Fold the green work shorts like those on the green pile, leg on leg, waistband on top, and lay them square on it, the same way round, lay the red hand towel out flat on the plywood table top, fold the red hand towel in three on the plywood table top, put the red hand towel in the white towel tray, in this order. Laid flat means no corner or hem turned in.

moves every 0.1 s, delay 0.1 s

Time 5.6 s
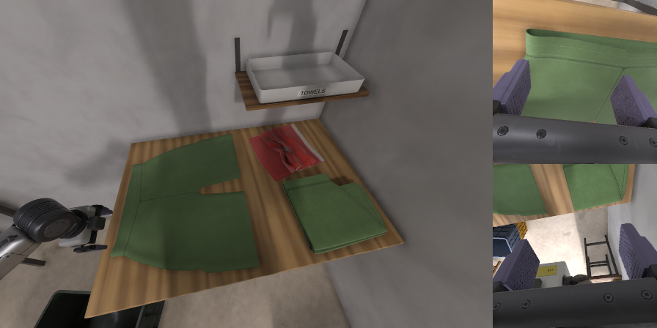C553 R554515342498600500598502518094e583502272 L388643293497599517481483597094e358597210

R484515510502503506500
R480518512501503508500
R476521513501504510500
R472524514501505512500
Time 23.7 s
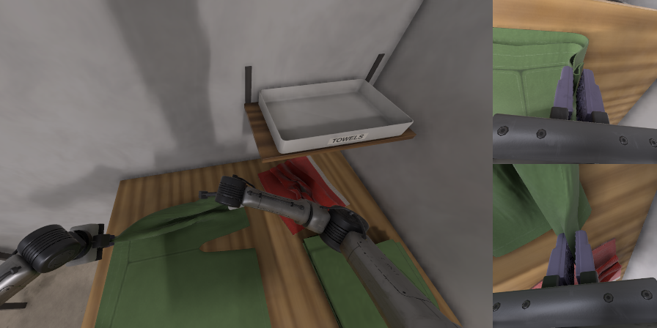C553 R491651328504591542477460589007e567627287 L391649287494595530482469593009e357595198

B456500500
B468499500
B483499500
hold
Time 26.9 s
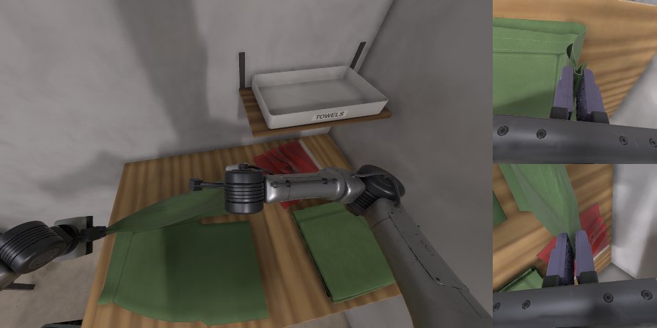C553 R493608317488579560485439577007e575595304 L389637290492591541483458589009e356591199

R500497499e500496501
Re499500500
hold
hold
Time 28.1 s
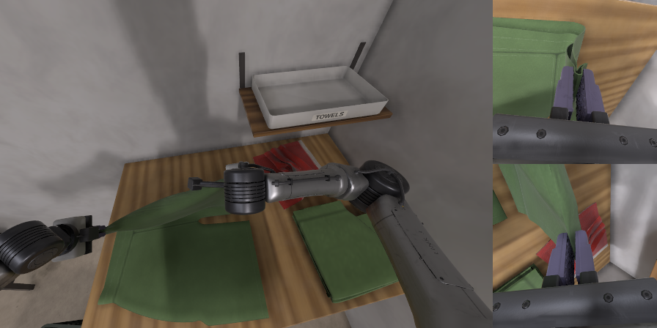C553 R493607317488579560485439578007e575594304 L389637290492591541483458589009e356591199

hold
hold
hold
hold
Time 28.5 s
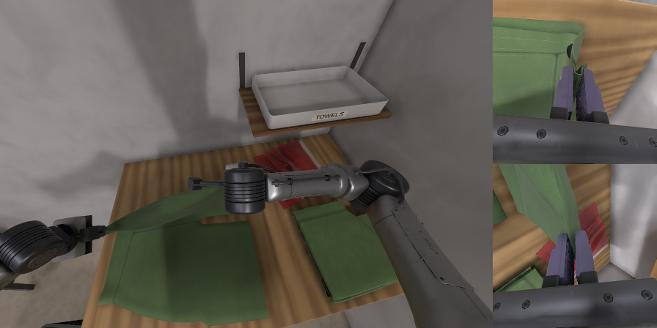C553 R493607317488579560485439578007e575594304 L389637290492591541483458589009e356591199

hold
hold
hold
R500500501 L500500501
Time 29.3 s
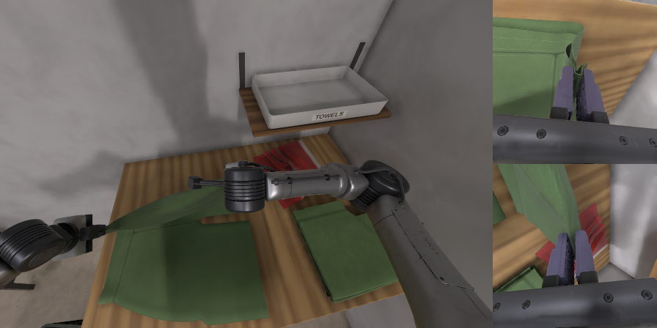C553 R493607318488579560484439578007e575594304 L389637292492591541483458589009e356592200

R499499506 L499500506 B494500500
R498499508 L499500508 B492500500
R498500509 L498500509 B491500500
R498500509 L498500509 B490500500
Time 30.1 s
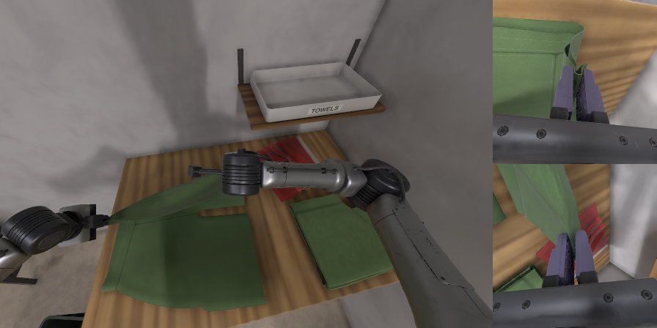C553 R491607327488579560484439578007e575593304 L388637300492591541483458589009e358596206

R497500513 L497500513 B485500499
R497500514 L497500514 B485499500
R497499515 L497500515 B485499500
R498499516 L498500517 B485500500
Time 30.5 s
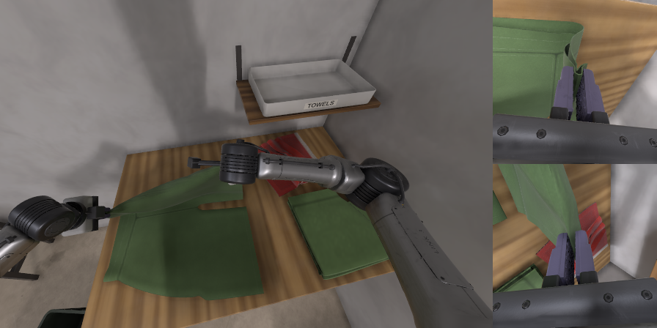C553 R490607333488579560484439578007e574593305 L386637306492591541482458589009e359598212

R497500516 L496500516 B484500500
R496500516 L496500516 B483500500
R497500516 L497500516 B483500500
R497500516 L497500516 B483500500
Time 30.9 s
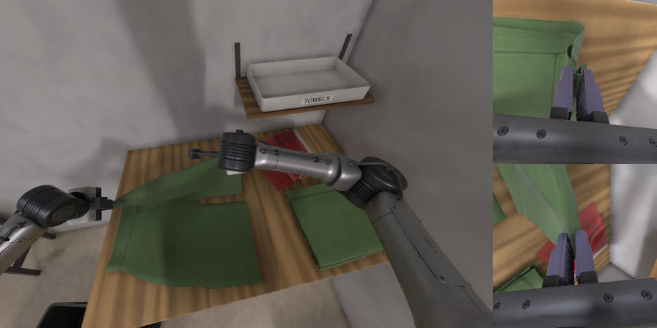C553 R488607340488579560484439578007e572592305 L385637314492591541483458589009e361600218

R497499517 L496499517 B483500500
R496499517 L496499517 B483499499
R497500516 L496500516 B484499499
R498500516 L498500516 B484500500
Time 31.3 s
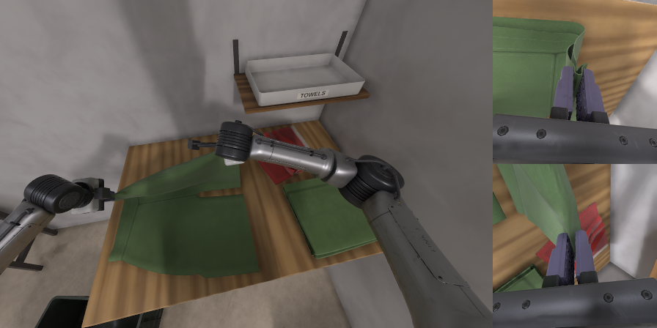C553 R487607347488579560484439578007e570591306 L383637321492591541482458589009e364602224

R496499516 L497500516 B484500500
R495499515 L496499515 B484500500
R498499515 L497500515 B485500500
R498500514 L497500514 B486500500
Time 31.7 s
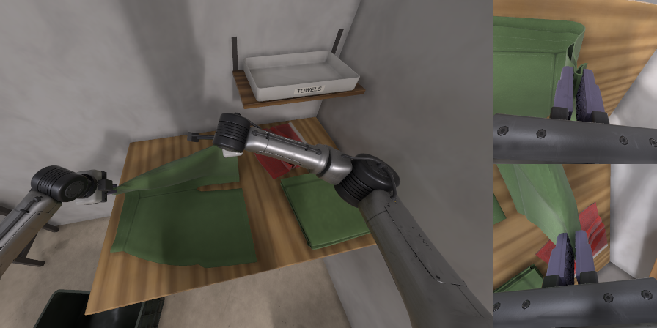C553 R486607354488579560485439578007e568590306 L382637327492591541483458589009e367603229

R497500514 L498500514 B486500500
R497500513 L497499513 B487499500
R498500511 L497500512 B488499500
R499499511 L498500511 B489500500
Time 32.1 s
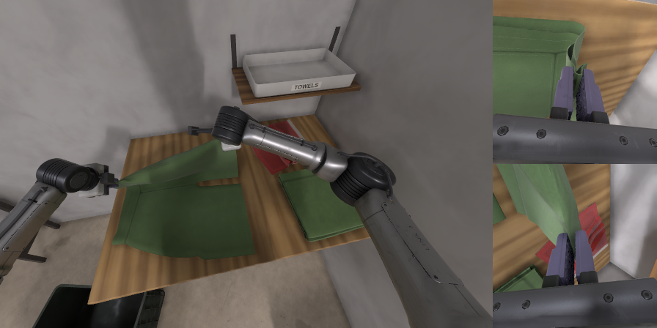C553 R484607360488579560484439578007e565589306 L381637333492591541482458589009e369603234

R498499511 L498499510 B490500499
R497500509 L497499509 B491500500
R499500508 L499500508 B492500500
R499499507 L499500507 B493500500
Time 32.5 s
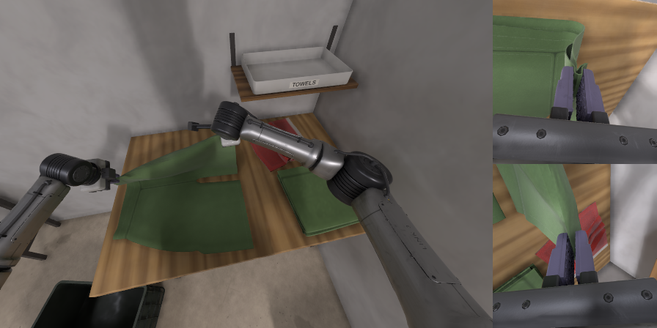C553 R483607364488579560484439578007e563589306 L380637337492591541482458589009e371603238

R499499506 L499500506 B494500500
R499499504 L498500505 B495500500
R500500503 L499500504 B497500500
R500500502 B498500500
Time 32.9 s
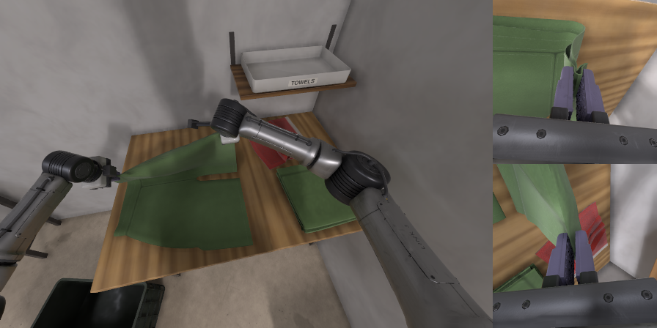C553 R483607366488579560485439578007e562588306 L379637339492591541482458589009e373603240

R500499502
hold
hold
hold
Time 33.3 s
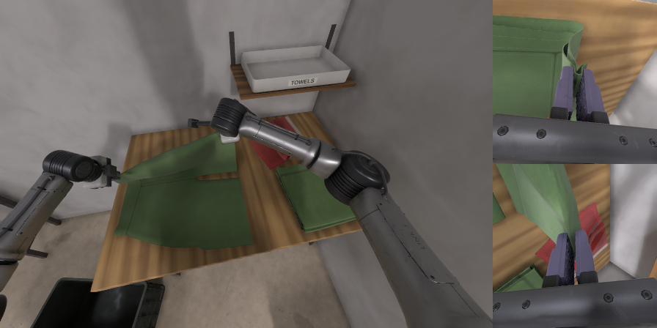C553 R483607366488579560485439578007e562588306 L379637339492591541482458589009e373603240

hold
hold
hold
hold
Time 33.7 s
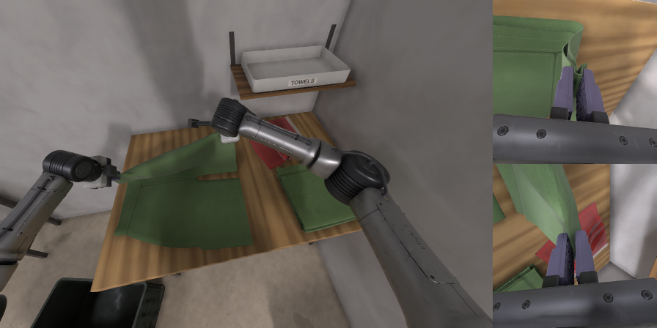C553 R483607366488579560485439578007e562588306 L379637339492591541482458589009e373603240

hold
hold
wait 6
R502495485501500500500 L500497493502500500500
R504491471 L500495486503500501500
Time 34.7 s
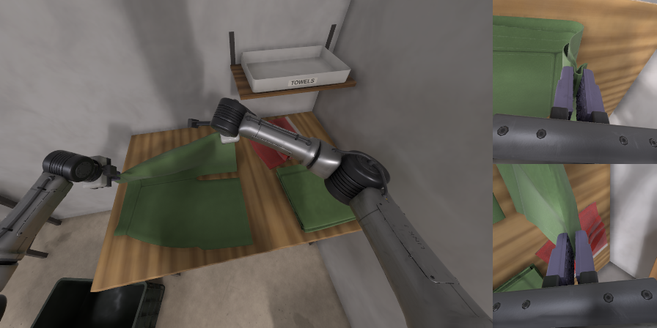C553 R483607365488579560485439578007e563588306 L380637339492591542482458589009e372603238

R506495467501500501500 L501497483503499501500
R506501470501500501500 L502501486503499500500
R506504473501500500500 L502502490503500500500
R506505474501500500500 L502503490503500501500
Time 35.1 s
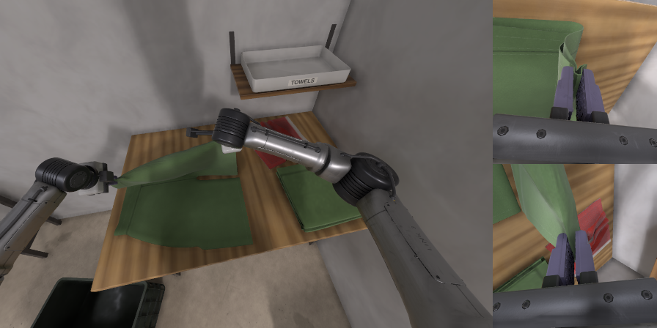C553 R485605352487578562485437576007e569591306 L380636333491588546482453586009e368604231

R506507474501500500500 L502503490503500501500
R506509473501500500500 L502504489503500501500
R505510474501500500500 L502504489503500500500
R505510475501500500500 L501504489503500500500
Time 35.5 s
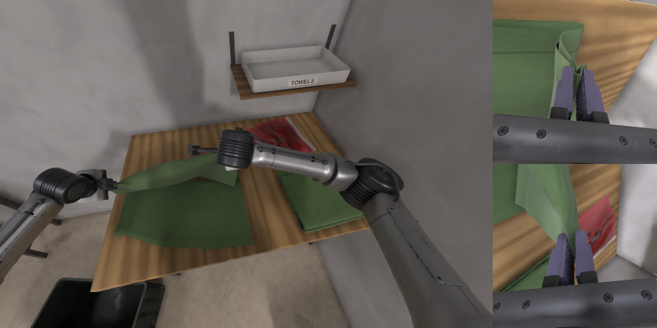C553 R488609340487576563485436575007e573595304 L381638328490586550483449584009e365604225

R505512475501500500500 L501505490503500501500
R506513476501500500500 L502506490503500501500
R506515477501500500500 L502506490503500501500
R505516477 L502506490504500501500
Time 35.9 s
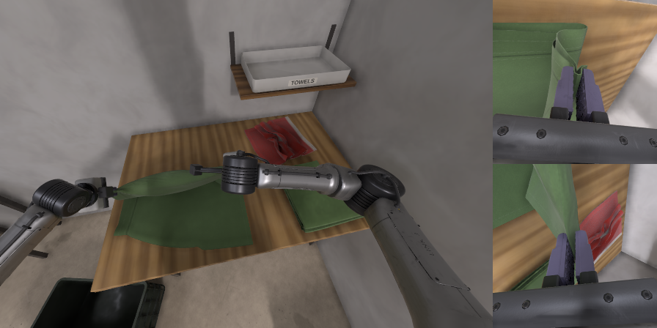C553 R490614329487575565485434574007e576600303 L382640324489583554483445582009e364605220

R504517478501500500500e504510496 L501506490503500500500
R504518478e505510496 L501507491503500500500
R505518479501500501500e504512495 L501507492503500501500
R505520480501500501500e504514494 L502508491503500501500
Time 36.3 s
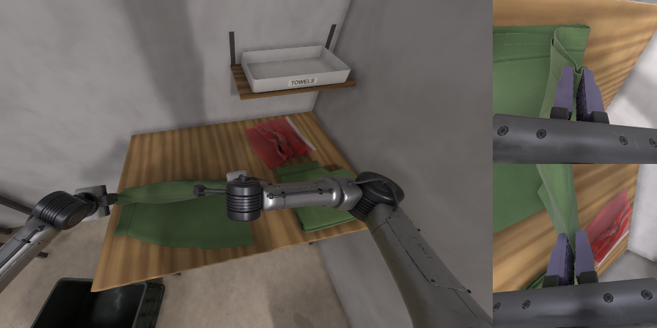C553 R492622319487574566485433573007e578605301 L383643319488580558484440579009e362605214

R504522482501500500500 L502509491503500500500
R504522483501500500500 L501509491503500501500
R504523483501500500500 L501509492503500501500
R504524484501500500500 L502509493503500500500
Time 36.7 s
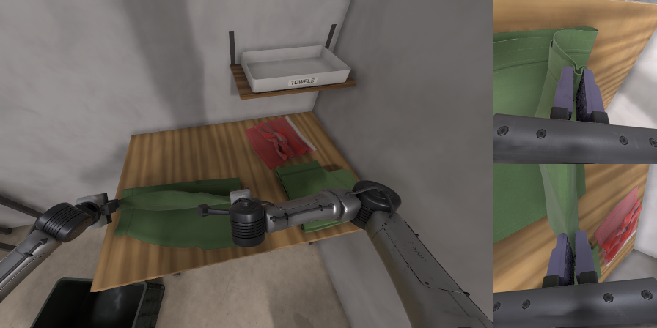C553 R494631312486573567486432572007e580611298 L383647316487577562485437576009e361605210

R503525486501500500500 L501510493503500500500
R503525487501500500500 L500509493504500501500
R503526488501500500500 L500510493503500501500
R502527489501500500500 L501511493503500501500
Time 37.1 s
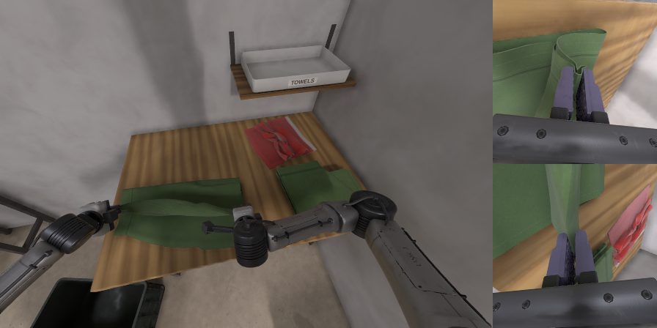C553 R496644305486572568486430570007e581618294 L384651312487574566486432572009e361606206

R502528490501500500500 L502511494503500501500
R502526491501500500500e502511493 L501510495503500500500
R502516495e501505496 L500506497
hold
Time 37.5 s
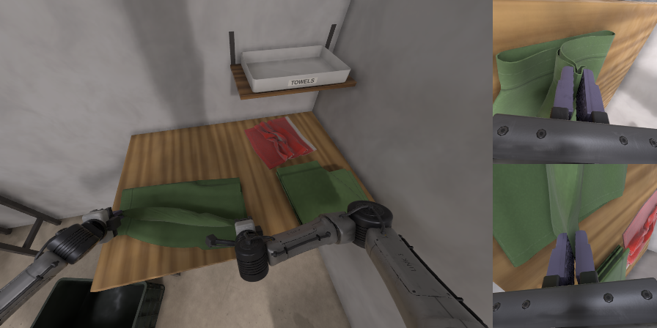C553 R496654301486571569486430569007e582623291 L385655310487571569486430570009e361608203

R500500501
hold
hold
hold
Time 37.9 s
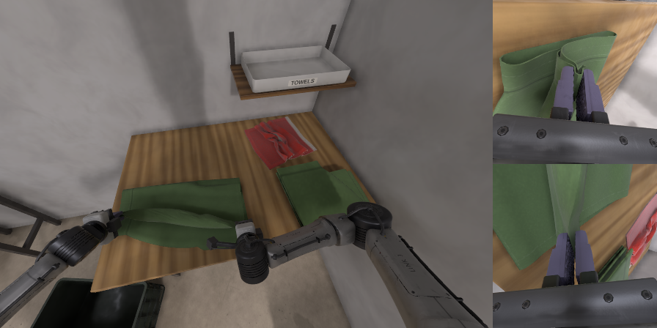C553 R496654301486571569486429569007e582623291 L384655310487571569486429569009e361608203

L500500500
hold
R500498501
R499488504 L499495503499500500500
R498476509499500500500 L499490505497500500500
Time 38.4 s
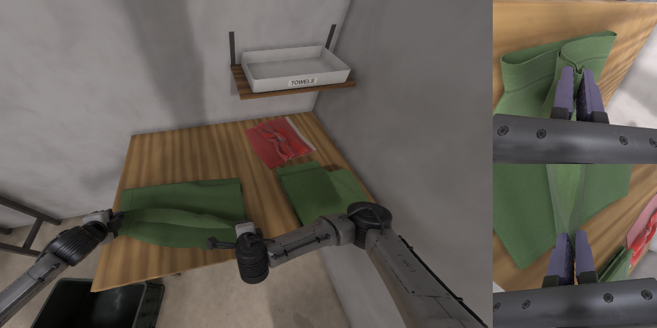C553 R496653301486571569486430570007e581622291 L385655310487571569486430570009e361607204

R497471513 L498487507496499500500
R498470515498500500500 L498487508496499499500
R497471515498500499500 L499488508496500499500
R497471516498500499500 L499488508496500499500
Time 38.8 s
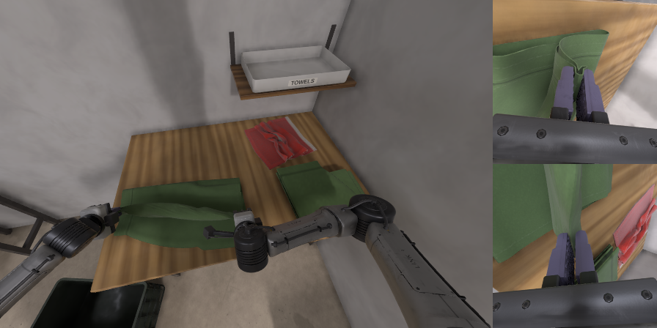C553 R495641307486573567486431571007e580615295 L384650313487575565485434573009e361606208

R496472517 L498489509496500499500
R496473519499500500500e497480510 L498489509496500499500
R496473521498500500500 L499489510496500499500
R496472523498500500500 L498489511496500499500
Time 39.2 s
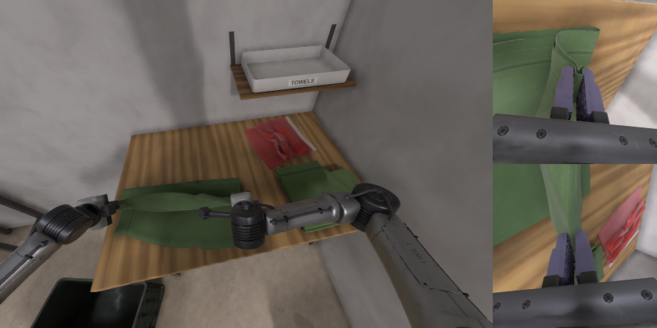C553 R494629315487574566485433573007e579607300 L383645317488579560484439577009e362605213

R495472525498500499500 L498489512496500499500
R494472528498500499500 L497489513495500499500
R494473530498500500500 L498489514495500500500
R494474530498501500500 L498490514496500500500
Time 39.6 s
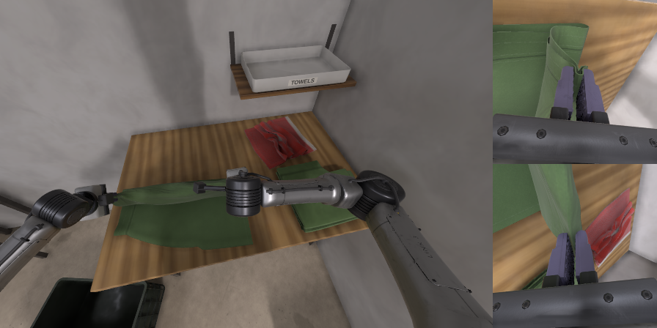C553 R491615328487577563485436575007e576599303 L382640323489584554484445582009e364604220

R494478529498500500500 L498492513496500499500
R494482528498500500500 L497493512496500499500
R494486529 L497493513496500499500
R494488530 L497494514496500499500
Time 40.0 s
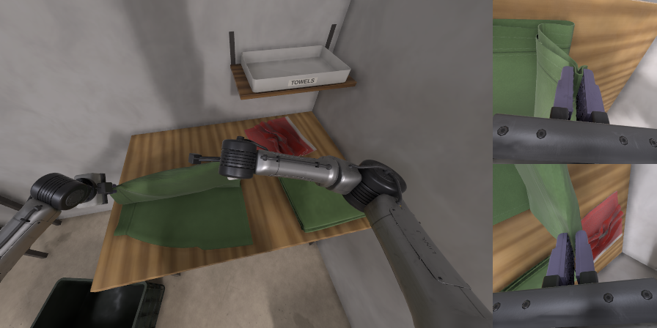C553 R488608339488579560485439577007e572592305 L381637328490586549483450585009e366604227

R494490531 L497495514496499500500
R495491529 L497496513496500500500
R496493523 L498497510496500499500
R497496516 L499498507497500499500
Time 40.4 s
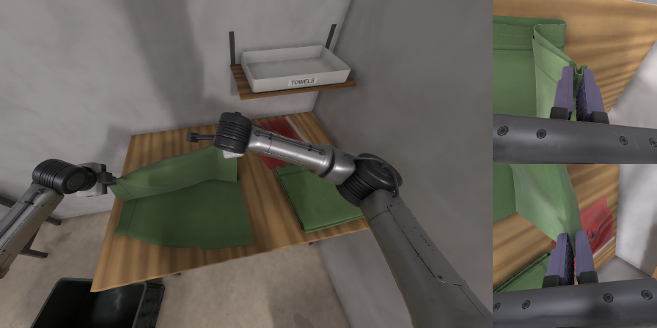C553 R486603352488579560485439577007e568589306 L380635334491589544483455588009e369603234

R498498508 L499499504498500500500
hold
L500500499
hold
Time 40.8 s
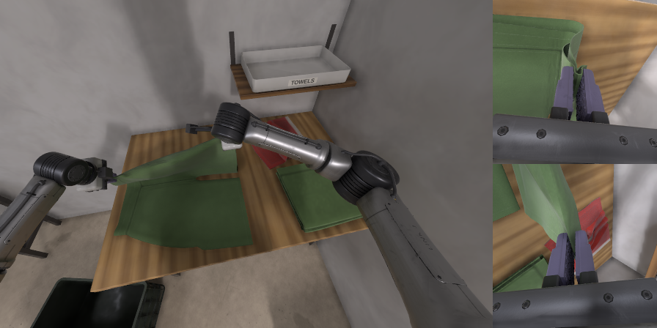C553 R485603355488579560485438577007e567588306 L380634335492591542482458589009e370602236

hold
hold
hold
hold
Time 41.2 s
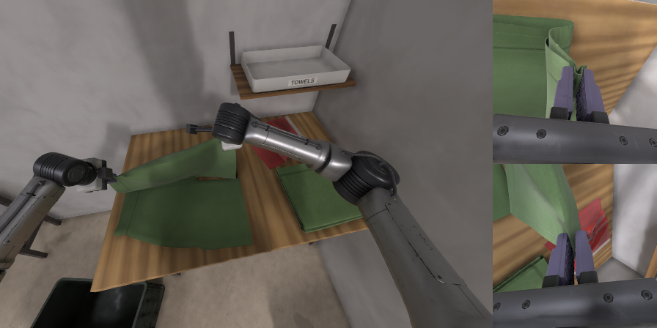C553 R485603355488579560485438577007e567588306 L380634335492591542482457589009e370602236

hold
hold
hold
hold
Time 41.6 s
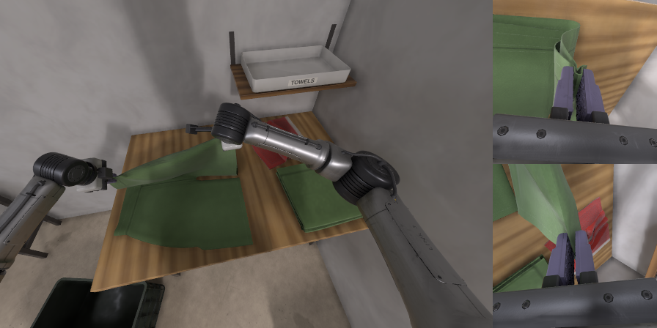C553 R485603355488579560485438577007e567588306 L380634335492591542482457589009e370602236

hold
hold
hold
hold
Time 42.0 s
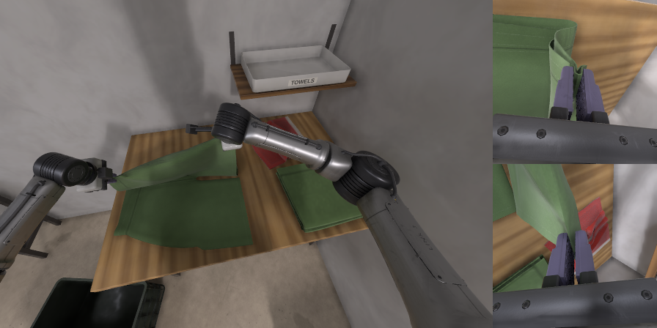C553 R485603355488579560485438577007e567588306 L380634335492591542482457589009e370602236

hold
hold
hold
hold
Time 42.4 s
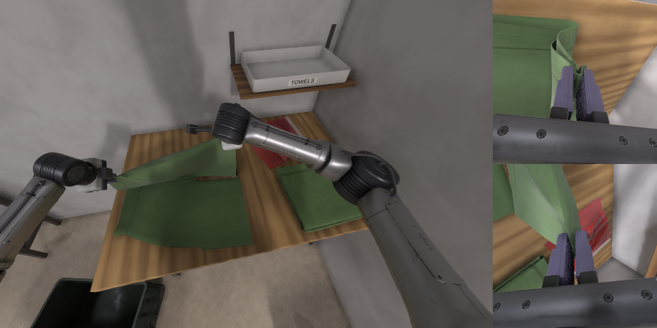C553 R485603355488579560485438577007e567588306 L380634335492591542482457589009e370602236

hold
hold
hold
hold
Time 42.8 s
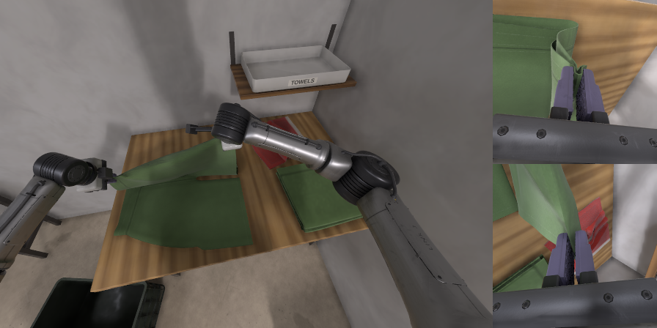C553 R485603355488579560485438577007e567588306 L380634335492591542482457589009e370602236

hold
hold
hold
hold
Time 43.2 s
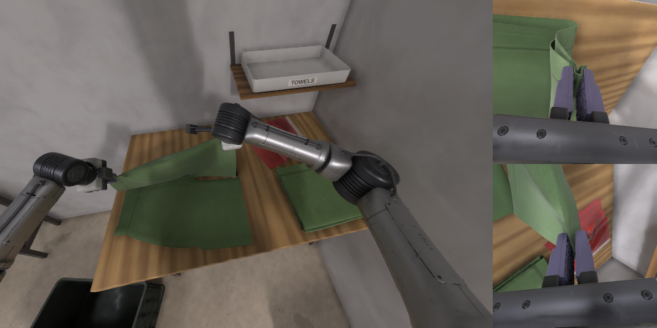C553 R485603355488579560485438577007e567588306 L380634335492591542482457589009e370602236

hold
hold
hold
hold
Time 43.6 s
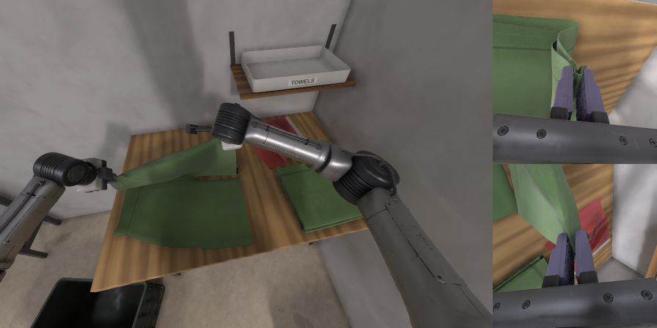C553 R485603355488579560485438577007e567588306 L380634335492591542482457589009e370602236

hold
hold
hold
hold
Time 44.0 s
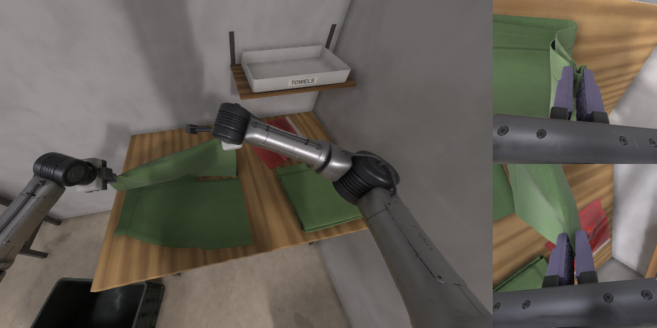C553 R485603355488579560485438577007e567588306 L380634335492591542482457589009e370602236

hold
hold
hold
hold
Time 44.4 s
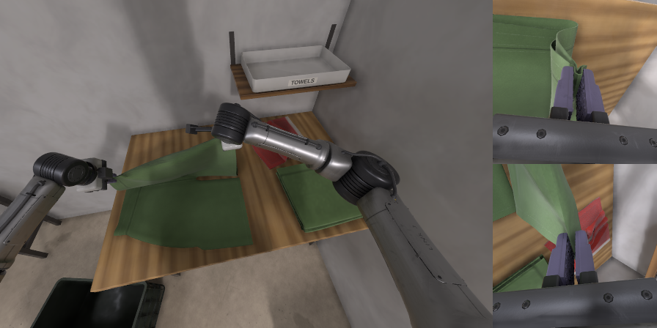C553 R485603355488579560485438577007e567588306 L380634335492591542482457589009e370602236

hold
hold
hold
R501506499 L500502499
R501512497 L500504498
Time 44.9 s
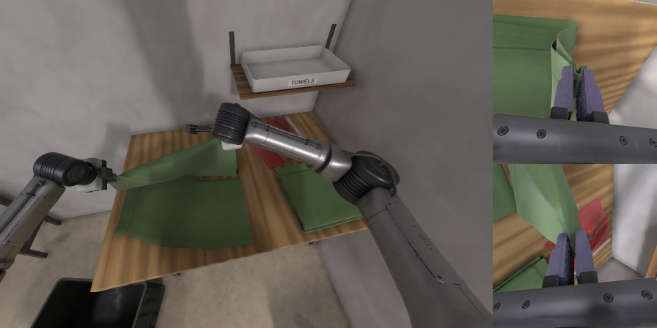C553 R485603355488579561485438577007e567589306 L380634335492591542482457589009e370603236

R502514494 L501505496
R502512492 L501505495
R503510490499500500500 L501504494
R504510487 L501503493
